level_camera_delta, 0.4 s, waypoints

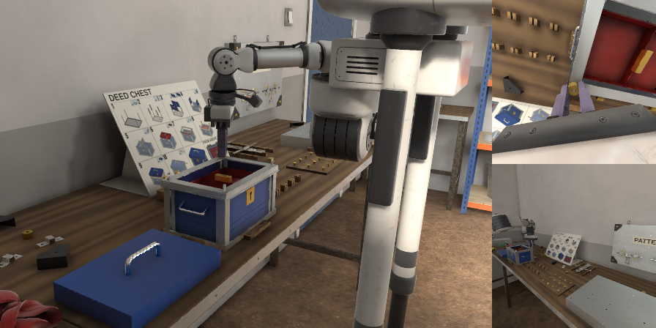R -53 304 1147, 0 100 1, -5 1 -100, 18. Base. Camera 445, 1 28 96, 100 -2 0

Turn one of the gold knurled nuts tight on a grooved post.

R500500500500501500518 B500500500
